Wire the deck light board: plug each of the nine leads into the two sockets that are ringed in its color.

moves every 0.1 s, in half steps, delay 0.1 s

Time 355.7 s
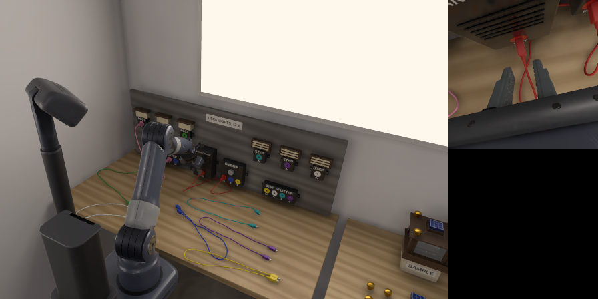C530 R469741602519588543591500459029e442641509

R474508433500458500500
R476516431498450498503
R476516431498448498500
R475516429500448500500
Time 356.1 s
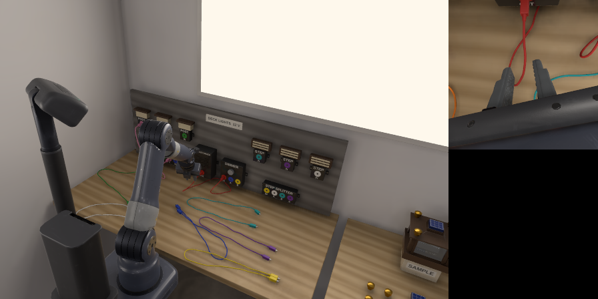C530 R463744587504588547600499493029e443635500

R475516429500448500500
R475516429498448500504
R475520429498446500500
R476522431500448500500
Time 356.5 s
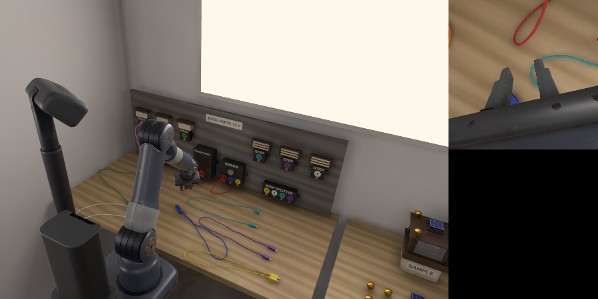C530 R458748572485588545595500531033e445633494

R478522434500452500500
R480518442500458500500
R485514458500468500500
R492510474498480498500
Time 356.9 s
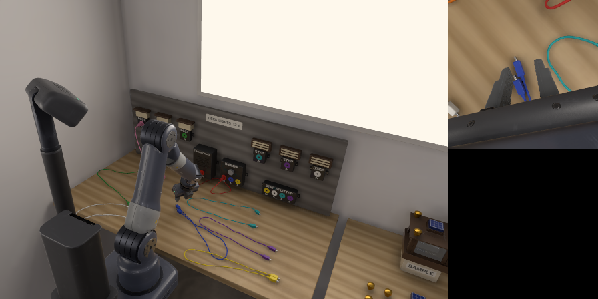C530 R453752560472588539581500559033e447633492

R497504487
hold
hold
hold
hold
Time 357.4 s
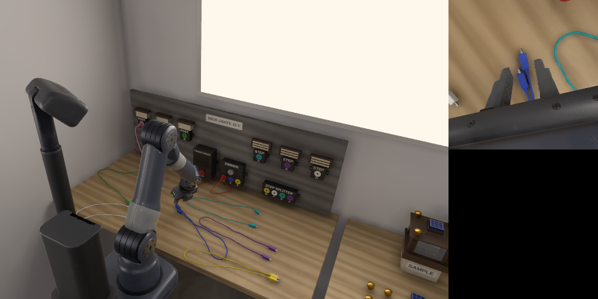C530 R453752558472588537579500561033e447633492

R494512509500500500494
R486524517500500500488
R483534521
R484538519
